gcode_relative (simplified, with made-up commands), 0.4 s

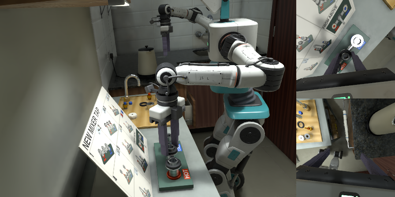R 400 -241 1070, 0 0 -100, 0 -100 0, 128. L 288 609 911, 0 0 -100, -50 -87 0, 47. Base. Camera 188 1274 1367, 22 -90 -37, -98 -20 -9

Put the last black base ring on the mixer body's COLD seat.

T2 G91 G1 X0.1 Y-1.4 Z5.4 A0.0 B0.0 C0.0 S61.0
